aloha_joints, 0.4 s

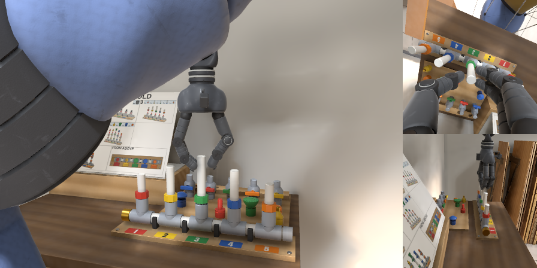R joints 132 32 -116 129 -67 26 63, 573 -109 1009, 0 0 -100, -51 86 0, 22, tips 0 -23 177, 15 22 178, -15 22 178. Torso joints 568. Camera -35 -471 1168, 85 51 -14, 51 -86 -1
[2.309, 0.563, -2.016, 2.251, -1.167, 0.455, 1.107, 0.15, 0.000, -0.023, 0.177, 0.015, 0.022, 0.178, -0.015, 0.022, 0.178, 0.568]

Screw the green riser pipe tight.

[2.334, 0.547, -2.049, 2.248, -1.137, 0.462, 0.338, 0.15, 0.000, -0.024, 0.176, 0.015, 0.021, 0.178, -0.015, 0.022, 0.178, 0.567]
